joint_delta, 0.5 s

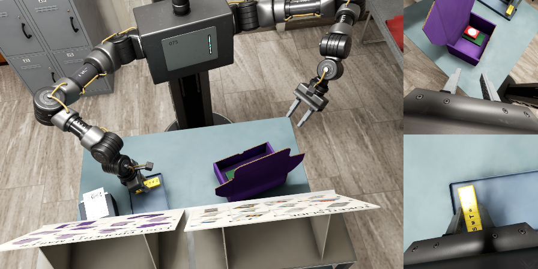R joints 109 47 -122 100 -57 20 -129, 525 -312 30, -2 27 -96, 100 6 0, 33. L joints 121 62 -114 113 -47 24 -96, 520 277 181, 23 -60 -77, -93 -37 1, 45. Torso joints 680. Base. Camera 1204 -175 1279, -55 9 -83, 27 96 -8

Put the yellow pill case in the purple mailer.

R530479541547488472713495 L498501499499501500498500 T501 B500500500
